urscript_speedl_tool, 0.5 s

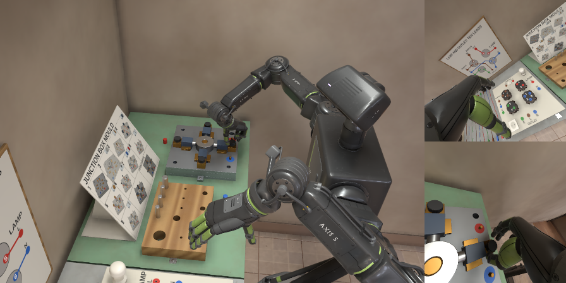R 116 1078 1328, 0 100 0, 74 0 67, 35, tips 15 21 124, 23 72 125, 6 72 125, -10 40 66, -22 39 60. L 45 702 544, 0 100 0, 100 0 -9, 96, tips 15 12 123, 21 -106 124, 4 -106 125, -13 -107 122, -28 -104 102. Base. Camera 1173, 2 63 77, 100 -3 0

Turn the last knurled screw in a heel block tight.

speedl(in_tool([0.000, 0.002, 0.001, -0.01, -0.01, -1.89]), a=5) # right
rq_move(161) # right
set_thumb([0.000, 0.000, 0.000]) # right
set_index([0.000, 0.000, 0.000]) # right
set_middle([0.000, 0.000, 0.000]) # right
set_ring([0.000, 0.000, 0.000]) # right
set_little([0.000, 0.000, 0.000]) # right
speedl(in_tool([0.000, 0.001, 0.000, 0.00, 0.00, 0.00]), a=5) # left
rq_move(0) # left
set_thumb([0.000, 0.000, 0.000]) # left
set_index([0.000, 0.000, 0.000]) # left
set_middle([0.000, 0.000, 0.000]) # left
set_ring([0.000, 0.000, 0.000]) # left
set_little([0.000, 0.000, 0.000]) # left
set_base([0.000, 0.000, 0.000])
